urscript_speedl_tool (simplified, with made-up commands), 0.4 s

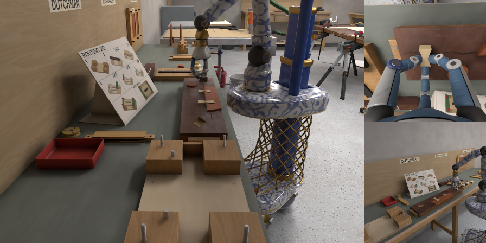R 91 373 1433, 0 100 1, -54 1 -84, 12, tips 0 -14 146, 13 7 146, -12 7 146. Base. Camera 444, 0 40 92, 100 1 0

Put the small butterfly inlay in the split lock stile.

speedl(in_tool([0.001, 0.000, 0.022, 0.00, 0.00, 0.00]), a=5)
rq_move(255)
set_thumb([0.000, 0.000, 0.000])
set_index([0.000, 0.000, 0.000])
set_middle([0.000, 0.000, 0.000])
set_base([0.000, 0.000, 0.000])
